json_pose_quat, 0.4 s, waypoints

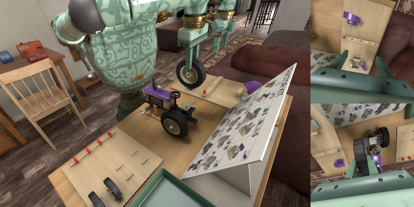R 495 22 261, -1 -1 -100, 18 -98 1, 28. L 435 301 226, -1 0 -100, -17 99 1, 81. Base. Camera 829 -388 498, -64 45 -61, 63 77 -9
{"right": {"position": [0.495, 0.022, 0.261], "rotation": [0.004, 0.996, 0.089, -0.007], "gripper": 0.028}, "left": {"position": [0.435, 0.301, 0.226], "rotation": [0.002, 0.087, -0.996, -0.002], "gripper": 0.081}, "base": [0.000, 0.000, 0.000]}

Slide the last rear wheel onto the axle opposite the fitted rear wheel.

{"right": {"position": [0.495, 0.074, 0.189], "rotation": [0.001, 0.997, 0.083, 0.002], "gripper": 0.000}, "left": {"rotation": [0.001, 0.086, -0.996, 0.000]}, "base": [0.000, 0.000, 0.001]}
